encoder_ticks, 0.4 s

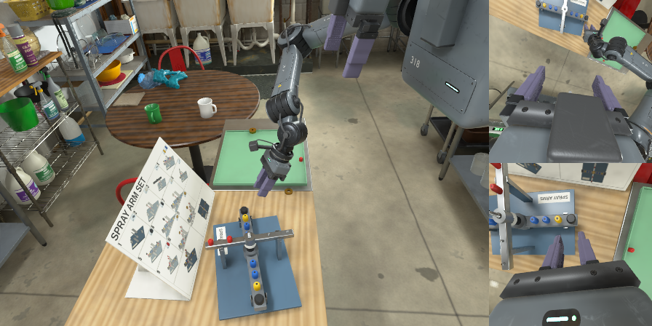R joints 59 42 -95 111 -45 -53 -52, 457 -131 997, 49 8 -87, 15 -99 -1, 30. L joints 150 25 -97 127 -62 43 -155, 306 25 1454, 15 -13 -98, 1 -99 13, 94. Torso joints 625. Base. Camera 538 587 1687, -4 -78 -63, -99 12 -8
2717,2524,968,3311,1533,1447,1455,30,3752,2333,945,3487,1340,2537,283,94,625,0,0,2048

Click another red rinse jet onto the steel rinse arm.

2692,2693,886,3430,1704,1403,1383,30,3752,2332,945,3487,1340,2538,283,94,625,0,0,2048
